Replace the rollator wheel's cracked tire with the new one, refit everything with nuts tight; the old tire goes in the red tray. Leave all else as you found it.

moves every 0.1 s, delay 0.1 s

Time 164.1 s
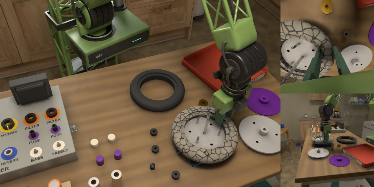C547 R564685391501600501580499560035e515537453

R496495505499490501500
R496494505499490501500
R495494504499490500500
R495492504500491501500
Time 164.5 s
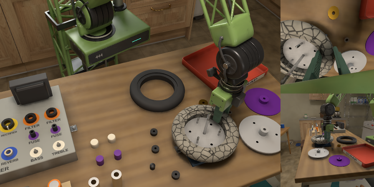C547 R562683393501600500570499572035e513535455

R496490503500492501500
R498484502
R499475501
R499463500
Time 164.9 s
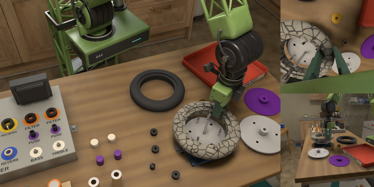C547 R561676394500600500565499576035e510531459

R500456500
R500453500
R501456502499501500500
R504465512499510500500
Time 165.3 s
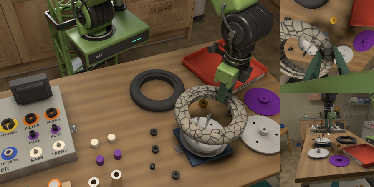C547 R561657394501600500565500576035e504524467

R509477523500520501500
R513491531500528501500
R515500535500532500500
R515505537500534500500
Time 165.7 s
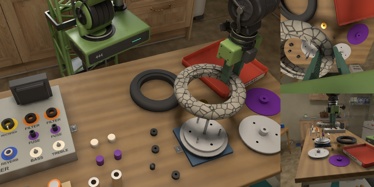C547 R566651407500600500589500545035e503520476

R515508536500535500500
R515511535500535501500
R513513534500535501500
R513516533500534500500
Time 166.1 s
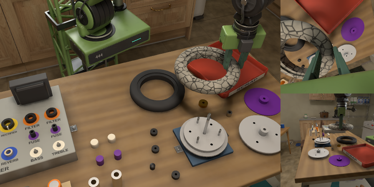C547 R572656422500600500600500492035e507519483

R513517533500534500500
R513519532500535501500
R512523529500535501500
R510526527500535500500
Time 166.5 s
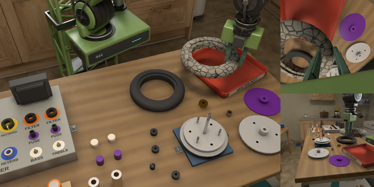C547 R578665436500600499582499443035e513520487

R508527523501535500500
R506527517501536501500
R504523511501538501500
R502517506501540500500
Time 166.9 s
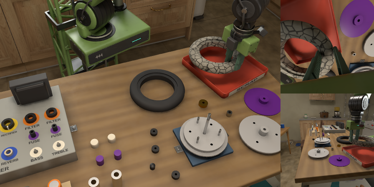C547 R581677444500600499539499408035e521524486

R501511502500535500500
R500507501500525500500
R500504501501515500500
R500501500501507500500
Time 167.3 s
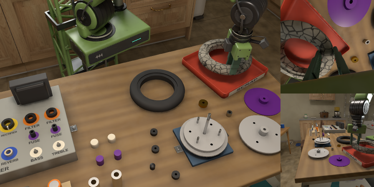C547 R581681444500600499500499400035e523526485

R500500500
hold
hold
R500502499501500500500
R499506499501501500500
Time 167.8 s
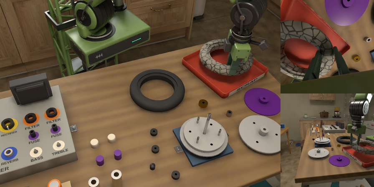C547 R581681444500600499498499400035e524526485

R499515499
R500521500
R500520500
R500513501501500500500
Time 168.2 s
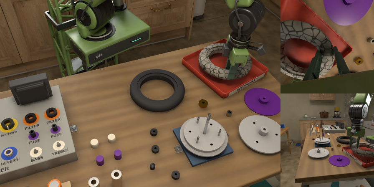C547 R581688444500600500497500400035e528530481

R500507500
R500504500500500500513
hold
R500500501
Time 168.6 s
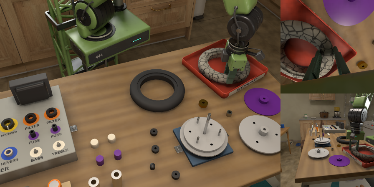C547 R581691444500600499497499400040e530531480

hold
hold
hold
R500488500
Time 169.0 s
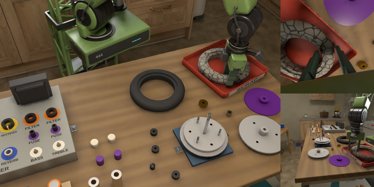C547 R581691444500600500497500400048e530531480

R498477499
R486474493500497500500
R474479486500494500500
R463484481500492500500
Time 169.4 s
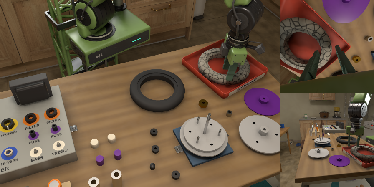C547 R575682441500600500501500400048e521525482

R457489479500490500500
R454494477500490500500
R453495477500490501500
R454497477500489501500
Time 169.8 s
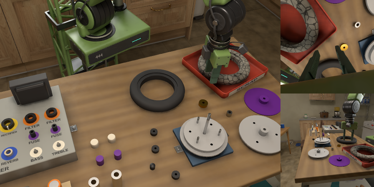C547 R556678431500600500516500401048e508521479

R454499476500489500500
R453501476500489500500
R455503477500489501500
R460507479500490501500
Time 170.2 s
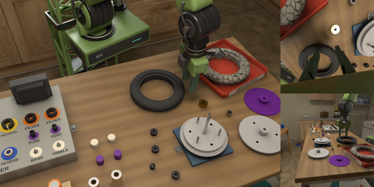C547 R536679421500600500533500406048e497520473

R466509483500490501500
R477510489500489500500
R487509494499490500500
R494507497499492501500
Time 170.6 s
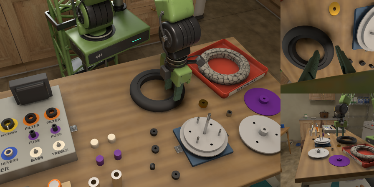C547 R525683415500600500547500412048e493521467

R498505498500495501500
R500503500500497500500
R500501500
hold
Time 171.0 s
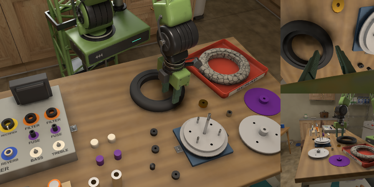C547 R524684415500600500552500414048e493522466

hold
hold
R501505500
R503510499
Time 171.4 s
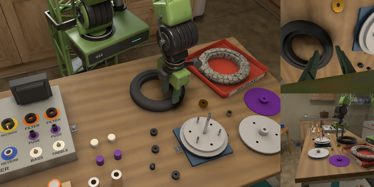C547 R525685415500600500552500414048e494522465

R502517499
R501520500
R500516500
R500508500
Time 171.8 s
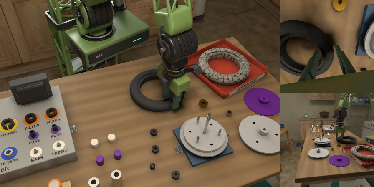C547 R525692415500600500552500414048e497526460

hold
hold
R500500500500500500460
R500500500500500500460
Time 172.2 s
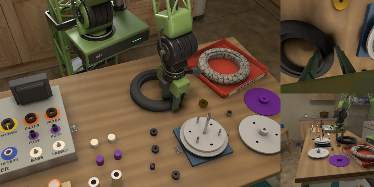C547 R525693415500600500552500414045e498526459

R500500500500500500460
R500499500500500500463
hold
hold
